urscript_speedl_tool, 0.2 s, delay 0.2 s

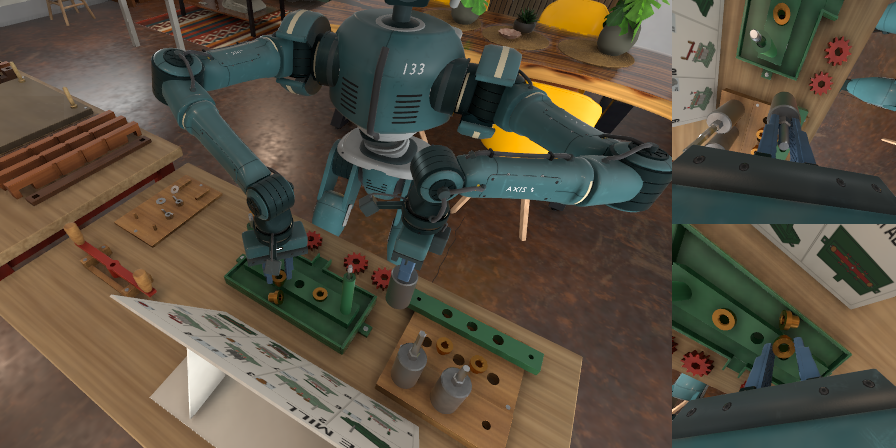R -88 605 440, -1 100 0, -95 -1 -32, 29. L 148 507 388, -1 100 -1, 43 1 90, 16. Base. Camera 1475, 3 72 70, 100 -5 0

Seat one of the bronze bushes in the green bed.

speedl(in_tool([-0.004, -0.001, -0.093, 0.00, 0.00, 0.87]), a=5) # right
rq_move(253) # right
speedl(in_tool([0.000, 0.000, 0.000, 0.00, 0.00, 0.00]), a=5) # left
rq_move(255) # left
set_base([0.000, 0.000, 0.00])
